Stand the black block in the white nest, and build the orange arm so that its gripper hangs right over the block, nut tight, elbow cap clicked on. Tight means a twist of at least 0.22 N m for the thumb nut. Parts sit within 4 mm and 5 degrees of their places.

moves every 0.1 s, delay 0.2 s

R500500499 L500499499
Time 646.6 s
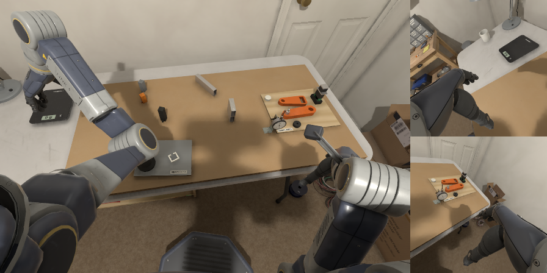C558 R573613302489598515580500560096t515488623i521606624m504606625r487607622l472604602e553629239 L393603355509599512598489517096t515512623i521394624m504394625r487393622l472396602e457600311 E507557

hold
Li501500500r500511501l500502501
Li502500500m501500500r500542494l502524507
Lm502500500r502564467l506554496
Lr503553448l507562468
Li501500500r502525453l504539454
Lr501504475l502513462
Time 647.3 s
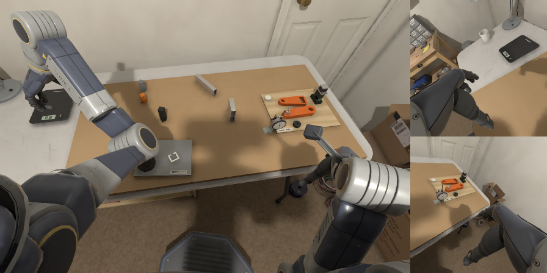C558 R573613302489598515580500560096t515488623i521606624m504606625r487607622l472604602e553629239 L393603355509599512598489517096t515512623i523395624m505394625r488448604l476435606e457600311 E507557

Ll500499483
Lt500499500i500502501m500501500r500500497l501500495
L505502501502500502500t500497501i500503501m500502500l501500497
L513505506504501504500t500492502i500507502m500504500r500500497l501500497
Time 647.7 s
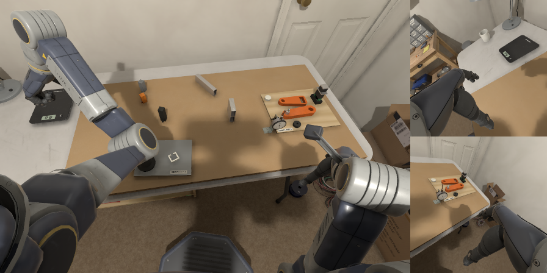C558 R573613302489598515580500560096t515488623i521606624m504606625r487607622l472604602e553629239 L393603355509599512598489517096t515512623i524395624m506394625r490460568l478461562e457600311 E507557

L520508509507502506500t500495501i500504500m500505500r500499499l500500499
L524510511509503509500t500487502i500504501m500505500r500499499l500500499
L526513512512503510500t500497500i500501499r500500501l500500501
L527515513514504510500t500498500i500501500r500500501
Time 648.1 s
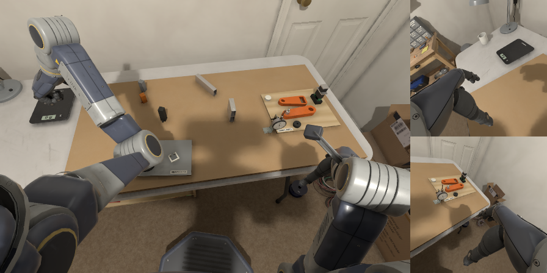C558 R573613302489598515580500560096t515488623i521606624m504606625r487607622l472604602e553629239 L398605358503598518599494515092t515506625i524401626m506398625r490460565l479461559e461604307 E507557

L528517515514505510500t500488501i500507501m500508500r500500499l500500499
L531519517515505508500t500499499i500503500m500504500r500500501l500500501
L534522519513506505500t500492499i500510499m500511500
L537524521509508503500t500496499m501506500r500500501l500500501
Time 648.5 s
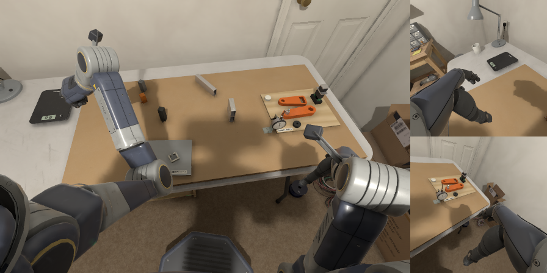C558 R572613302489598515580500560096t515488623i521606624m504606625r487607622l472604602e553629239 L409612365490593537599507509082t515500625i523403626m506402625r490460566l479461559e466615292 E507557

L538526523504508501500t500491499i500509499m501512500
L537527523501508500500t500496500i500502500m500503500
L535526523496508499500t501484499i500509500m500508499r500500498l501500498
L533525522491508498500t500498500i500505500m500504500r500500499l501500500
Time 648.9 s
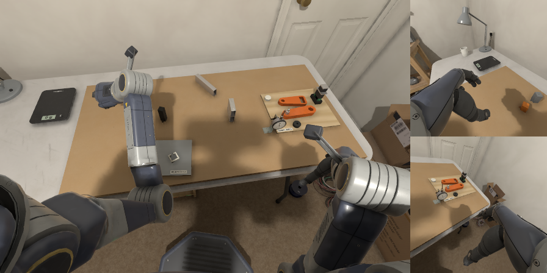C558 R572613302489598515580500560096t515488623i521606624m504606625r487607622l472604602e553629239 L427624377490586550599512498060t515490624i523415625m507415625r490460566l478461560e467621281 E507557

L529522521487507497500t500498500i500505500m500505500
L524519518484506498500t500495499i500504500m500503500
L520517515483505499500t501480496i499510499m500509498r500499498l500500498
L518517513483505499500t500495500i500503500m500503500r500499500l500500499
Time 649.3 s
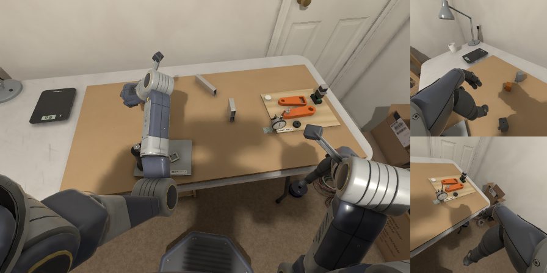C558 R572613302489598515580500560096t515488623i521606624m504606625r487607622l472604602e553629239 L440634385497592540599509487049t515484624i523420625m506419625r490460565l479461559e470617287 E507557

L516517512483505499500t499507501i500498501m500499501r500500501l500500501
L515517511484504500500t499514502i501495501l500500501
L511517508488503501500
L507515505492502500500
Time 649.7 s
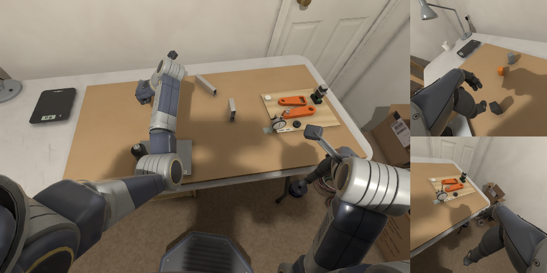C558 R572613302489598515580500560096t515488623i521606624m504606625r487607622l472604602e553629239 L448642391500599515598503478036t515476624i523425625m506424625r490459565l479461559e473608299 E507557

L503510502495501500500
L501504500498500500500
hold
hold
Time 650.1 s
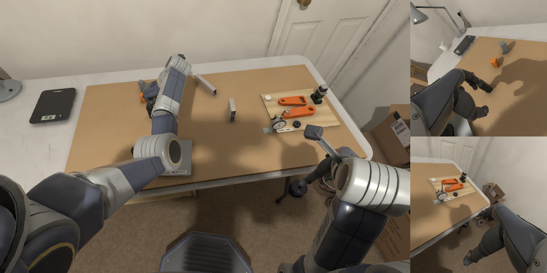C558 R572613302489598515580500560096t515488623i521606624m504606625r487607622l472604602e553629239 L452649393500600500597500475048t515485624i524422626m506422626r490460566l479461559e472600307 E507557

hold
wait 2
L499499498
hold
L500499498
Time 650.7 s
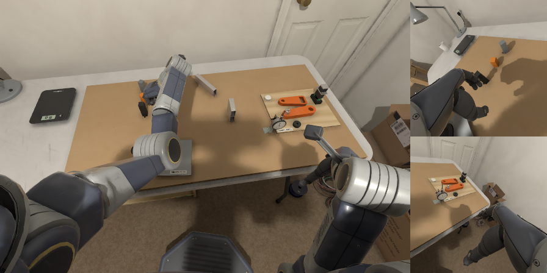C558 R572613302489598515580500560096t515488623i521606624m504606625r487607622l472604602e553629239 L452649393500600500597500475048t515485624i524422626m506422626r490460566l479461559e472600307 E507557

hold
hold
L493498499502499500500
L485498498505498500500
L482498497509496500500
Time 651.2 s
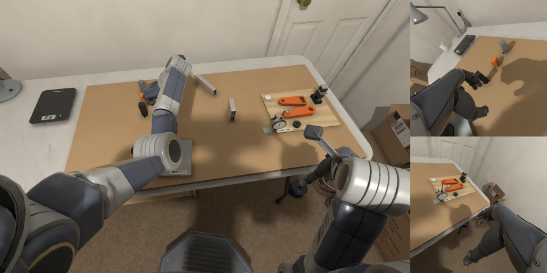C558 R572613302489598515580500560096t515488623i521606624m504606625r487607622l472604602e553629239 L452649393500600500597500475048t515485624i524422626m506422626r490460566l479461559e472600307 E507557

L482498497511494500500
L481497497512492500500
L480498497513491499500
L478499497513491499500
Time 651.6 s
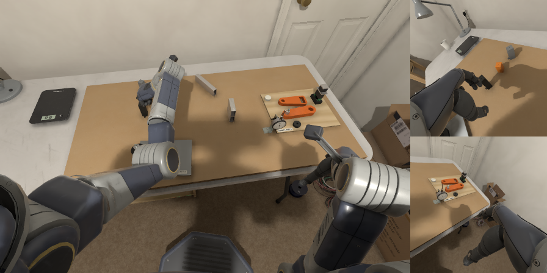C558 R572613302489598515580500560096t515488623i521606624m504606625r487607622l472604602e553629239 L445648393500599512598503481048t515485624i524422626m506422626r490460566l479461559e471606302 E507557

L477500498513491498500
L478501498511491498500
L480503499509492498500
L483506502507495498500
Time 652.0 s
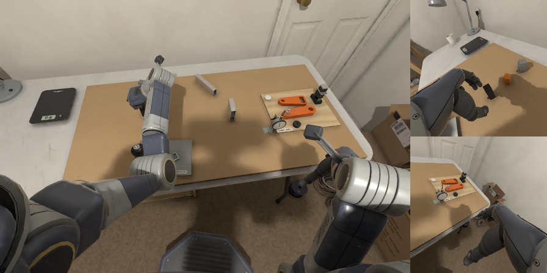C558 R572613302489598515580500560096t515488623i521606624m504606625r487607622l472604602e553629239 L436648393499595531600503495048t515485624i524422626m506422626r490460566l479461559e468611297 E507557

L488508503504497499500
L494505501
L498501500501500500500
hold
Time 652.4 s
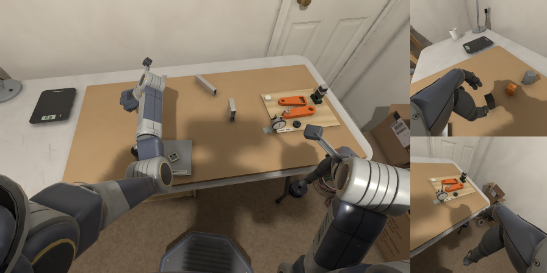C558 R572613302489598515580500560096t515488623i521606624m504606625r487607622l472604602e553629239 L428650394498592540600500504048t515485624i524422626m506422626r490460566l479461559e466613296 E507557

hold
L501506502t500499500m500501500
L502514505499500500500t500497500i500503500m500503500
L502517506t500494499m500503499
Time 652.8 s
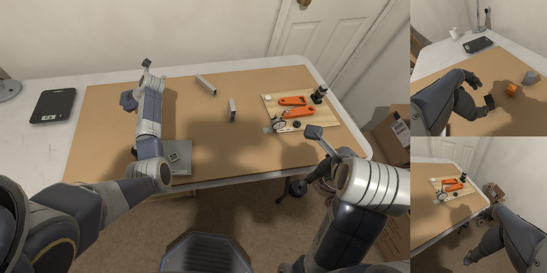C558 R572613302489598515580500560096t515488623i521606624m504606625r487607622l472604602e553629239 L428651395498591541600500504048t515485624i524422626m506422626r490460566l479461559e465613297 E507557

L501517507t500497500i500504500m500504500
L500515506t500497500m500502500
L500511504t501492499i499505499m500505499r500500498l500500498
L500506501t500499500i500502500m500501500r499500500l501500500
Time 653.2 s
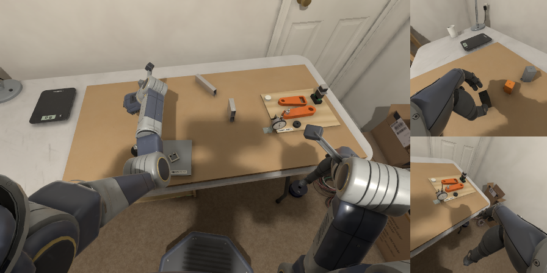C558 R572613302489598515580500560096t515488623i521606624m504606625r487607622l472604602e553629239 L429658397498592540600500504040t515480624i524425626m506425625r490460566l479461559e464611299 E507557

Li500499500r500500501l500500501
Li500498501r500500501l500500501
Lt500498501i500504500m500504500
Lt500496500m500505500
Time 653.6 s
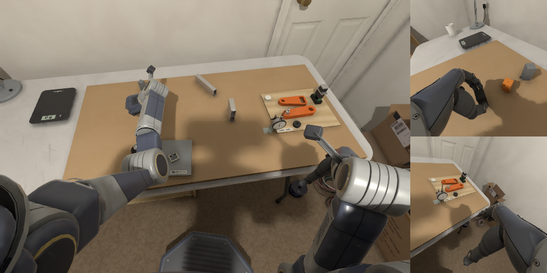C558 R572613302489598515580500560096t515488623i521606624m504606625r487607622l472604602e553629239 L428661399498592540600500504036t515478624i524427625m506427625r490460566l479461560e463610300 E507557

L500499499i500507499m500505500
Lt500495500i500506500m500505500
Li500505500m500505500
Li500504500m500505500
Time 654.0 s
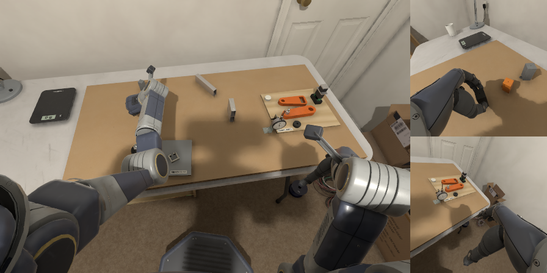C558 R572613302489598515580500560096t515488623i521606624m504606625r487607622l472604602e553629239 L428661398498592540600500504028t515475624i524433625m506432625r490460566l478461560e463610300 E507557

Lt500496500i500505500m500505500
Lt499500500i500501500m500505500
Lt500495499i500502499m500502499
Lt501488497i499504499m500503498r500500498l501500498
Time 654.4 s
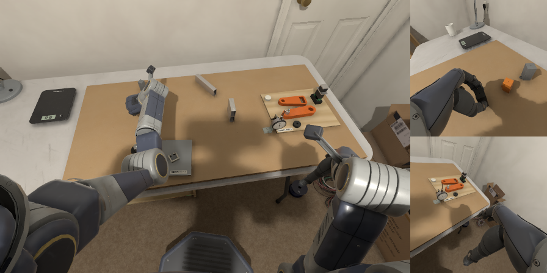C558 R572613302489598515580500560096t515488623i521606624m504606625r487607622l472604602e553629239 L428661399498592540600500504021t515473625i524437626m506437626r490460566l478461560e463610300 E507557

Lt502481495i499507498m499506497r500500497
Lt502482495m499507497l501499497
Lt501482495i499510497m499509497r500500497
Lr500500497l501500497
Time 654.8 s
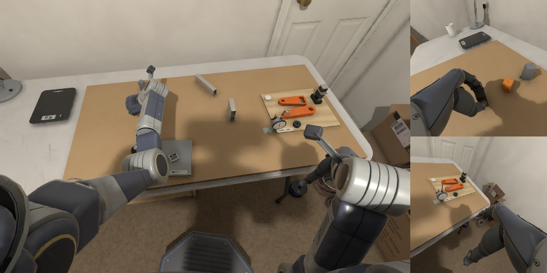C558 R572613302489598515580500560096t515488623i521606624m504606625r487607622l472604602e553629239 L428661399498592540600500504019t515471624i524437626m506437625r490460563l479460557e463610300 E507557

Ll500500498
Lm500509496r500500497l500500498
Ll500500498
L500498499
L501491498500501500500r500499497l500499498
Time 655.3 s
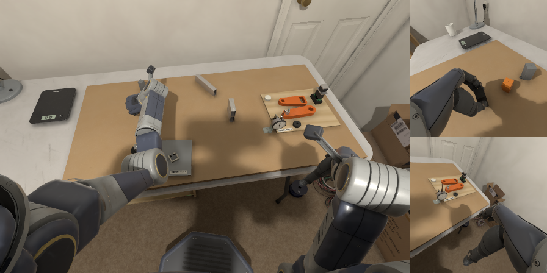C558 R572613302489598515580500560096t515488623i521606624m504606625r487607622l472604602e553629239 L428661399498592540600500504018t515471624i524438626m506438625r490460560l479460554e463610300 E507557

L502484496500503501500
L505483492500508503500
L507485489500513506500e507514480
L508488487499515507500t502482495r499499499l500499499
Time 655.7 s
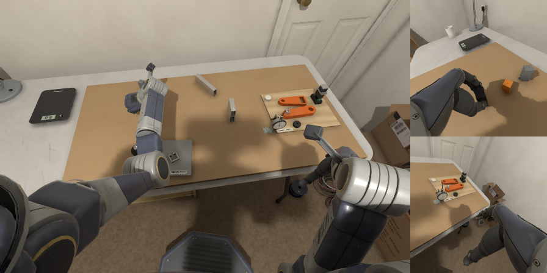C558 R572613302489598515580500560096t515488623i521606624m504606625r487607622l472604602e553629239 L429657397499592540600501501018t515472624i524438626m506438625r490459557l478459552e464611299 E507557

L508491486499516507500
L509493486500517507500
L509493486501517507500r500498499
L509494486502516508500
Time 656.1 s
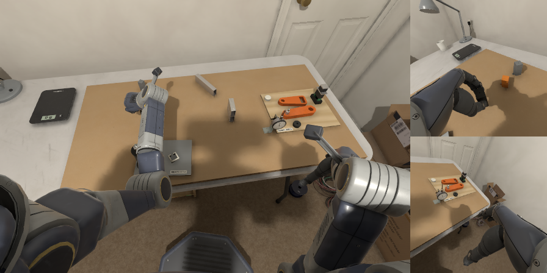C558 R572613302489598515580500560096t515488623i521606624m504606625r487607622l472604602e553629239 L433653392499592539597511477018t515472625i524438626m506438625r490458556l478458551e465618289 E507557

L509495485503516508500
L509495485503516508500
L509495485503516508500
L509496485503516508500
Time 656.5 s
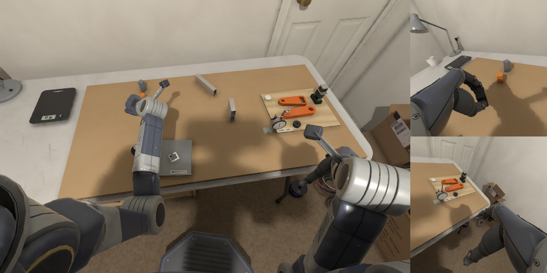C558 R572613302489598515580500560096t515488623i521606624m504606625r487607622l472604602e553629239 L437650386498590543586523455018t515472625i524438626m506438625r490457556l478458551e462624276 E507557

L509496485503516508500
L509496485503516508500
L509497485503516508500
L509497485502516508500
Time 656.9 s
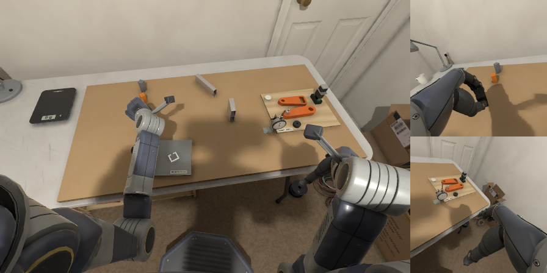C558 R572613302489598515580500560096t515488623i521606624m504606625r487607622l472604602e553629239 L441648380497588548566537435018t515472625i524438626m506438625r490457556l478458551e455629260 E507557

L509497485502516508500
L509497485501516508500
L509498485501516508500
L510498485500517508500
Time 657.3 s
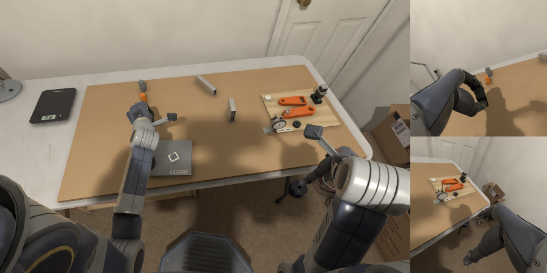C558 R573613302489598515580500560096t515488623i521606624m504606625r487607622l472604602e553629239 L446647373498587550543546422018t515472625i524438626m506438625r490457556l478458551e451629250 E507557

L509498485500517508500
L509497485499516508500
L509498485498516508500
L509498485497517507500
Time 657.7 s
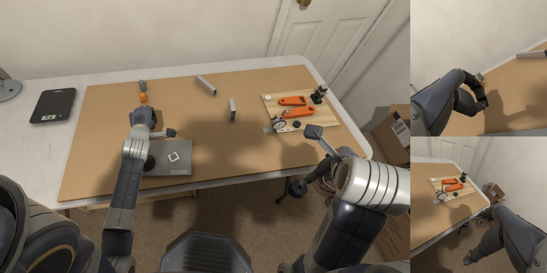C558 R573613302489598515580500560096t515488623i521606624m504606625r487607622l472604602e553629240 L450646367500587550517549415018t515472625i524438626m506438625r490457556l478458551e448628242 E507557

L509498485496517507500
L509499486495517506500
L509499487494517505500
L509499487493516505500
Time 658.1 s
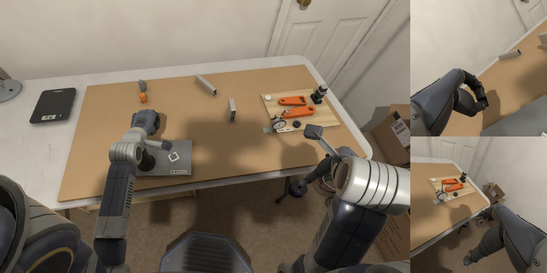C558 R573613302489598515580500560096t515488623i521606624m504606625r487607622l472604602e553629240 L453646362502589546493546411018t515472625i524438626m506438625r490457556l478458551e446628239 E507557

L509498488492516504500
L508499488491516503500
L508499489491516502500
L507499489490516501500
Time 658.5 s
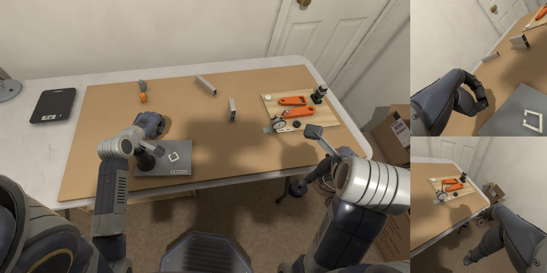C558 R573613302489598515580500560096t515488623i521606624m504606625r487607622l472604602e553629240 L458646356507594534468534412018t515472625i524438626m506438625r490457556l478458551e447628242 E507557

L507500490489515501500
L507500490489515500500
L507501490489515499500t503481494m499508497
L506501491488514498500
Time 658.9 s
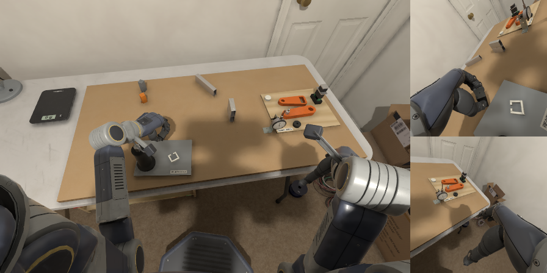C558 R573613302489598515580500560096t515488623i521606624m504606625r487607622l472604602e553629240 L461646351511598518447521417018t515472625i524438626m506438625r490457556l478458551e452629251 E507557

L506501491488514498500
L506502491489514497500
L506502491489514497500
L506503491488514496500
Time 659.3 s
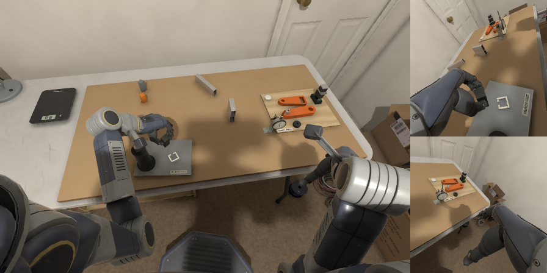C558 R573613302489598515580500560096t515488623i521606624m504606625r487607622l472604602e553629239 L464647346515599498431509429018t516471624i524438626m506438625r490457556l478458551e456628263 E507557

L506504492488513495500
L506506492489511495500
L506508492489509496500
L504510494492506498500
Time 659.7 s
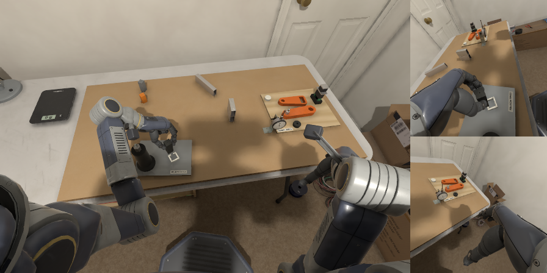C558 R572613302489598515580500560096t515488623i521606624m504606625r487607622l472604602e553629239 L467649342520595477418503443018t516471624i524438626m506438625r490457556l478458551e458626273 E507557

L502511497495502499500
L501507498
hold
hold
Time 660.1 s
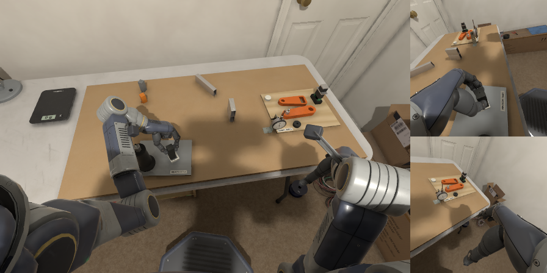C558 R572613302489598515580500560096t515488623i521606624m504606625r487607622l472604602e553629239 L468653340521591465414500449018t516471624i524438626m506438625r490457556l478458551e458624277 E507557

Lt501482495i498510497m500508497
L500500500500500499500
L500501502501500499500
L500501503501500499500
L500501502501500499500
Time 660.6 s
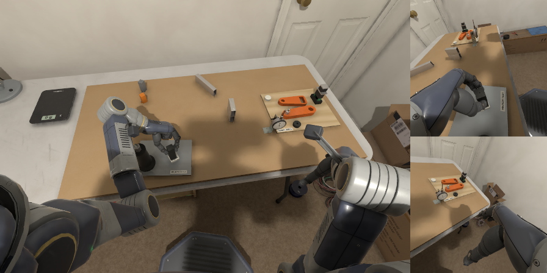C558 R572613302489598515580500560096t515488623i521606624m504606625r487607622l472604602e553629239 L468653340521591466414501449018t515471625i524438626m506438625r490457556l478458551e458624277 E507557

L499502501
L499503500
L500504499
L500504499
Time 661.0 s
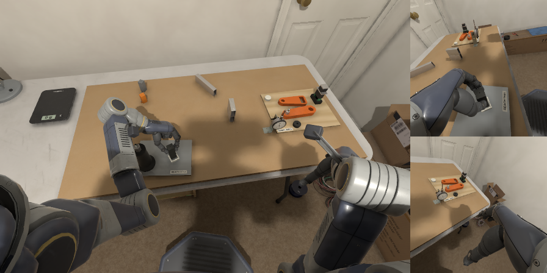C558 R572613302489598515580500560096t515488623i521606624m504606625r487607622l472604602e553629239 L468654341522592467414502449018t515472625i524438626m506438625r490457556l478458551e458624278 E507557

L500504499
L500504499
L500504499
L500503499
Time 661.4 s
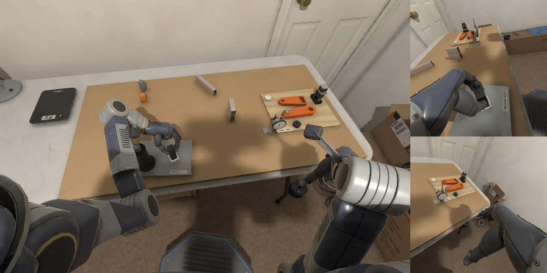C558 R572613302489598515580500560096t515488623i521606624m504606625r487607622l472604602e553629239 L468656341522592467414502449018t515472625i524438626m506438625r490457556l478458551e458624278 E507557

L499502499
L499502499
L500501499
hold
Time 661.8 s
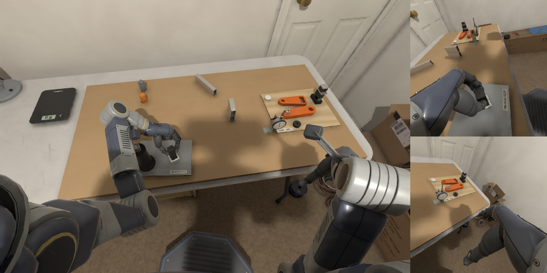C558 R572613302489598515580500560096t515488623i521606624m504606625r487607622l472604602e553629239 L468658341522592467414502449018t515471625i524438626m506438625r490457556l478458551e458624277 E507557

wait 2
Lt501491498i499505499m500504499
L500498499t501500500i500501500m500501500
Lt500502500i500499500m500499500
Lt500503500i500497500m500497500
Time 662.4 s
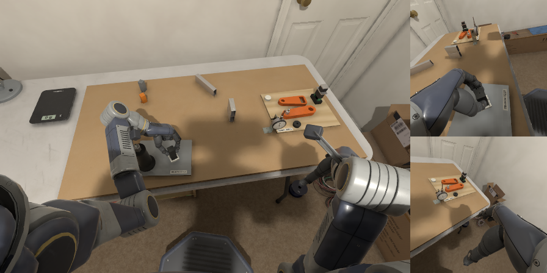C558 R572613302489598515580500560096t515488623i521606624m504606625r487607622l472604602e553629239 L468658341522592467414502449019t515472625i524438626m506437626r490457556l478458551e458625277 E507557

Lt500503500i500496500m500496500
Lt500506500i500491500m500492500r500501502l500501501
Lt500506500i500490500m500491500r500504503l500500503
Lr500501505l500501503
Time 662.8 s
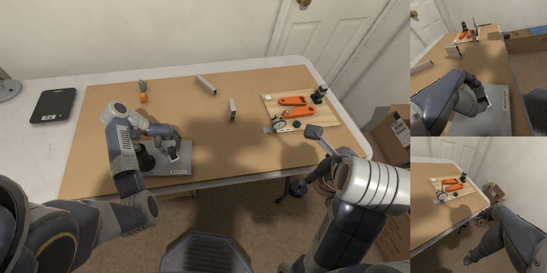C558 R572613302489598515580500560096t515488623i521606624m504606625r487607622l472604602e553629239 L469658341522592467414502449028t515476625i524433626m506433626r490457556l478458551e458624277 E507557

Lr500501504l501502506
Lr500500507
Lr500501505l500500503
L500495499i500501499r500500504l500500502e504498503
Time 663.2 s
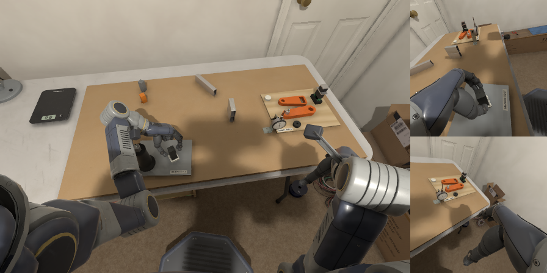C558 R572613302489598515580500560096t515488623i521606624m504606625r487607622l472604602e553629239 L469658341522592467414502449040t515481625i524425626m506426626r490459561l478460556e458624277 E507557

L499487499
L500478499501500500500r500500501
L500473499503499500500l501500501
L500472498506499501500
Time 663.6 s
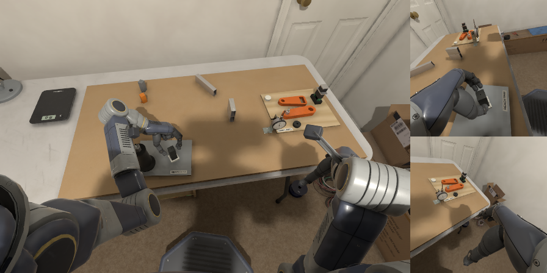C558 R572613302489598515580500560096t515488623i521606624m504606625r487607622l472604602e553629239 L468654341522592467414502449040t515481625i524426625m506426626r490459566l478461559e459624278 E507557

L500476497511499503500
L501479497515499503500
L501480496516499503500
L501480496516499504500
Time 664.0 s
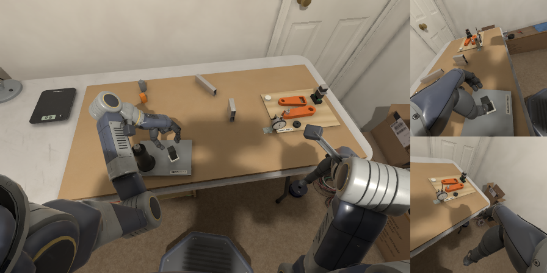C558 R572613302489598515580500560096t515488623i521606624m504606625r487607622l472604602e553629239 L468643341520596479415506448040t515481625i524426625m506426626r490460566l479461559e459625276 E507557

L501480497516499504500
L500480497516499504500
L500480496516499504500
L501481496516499503500
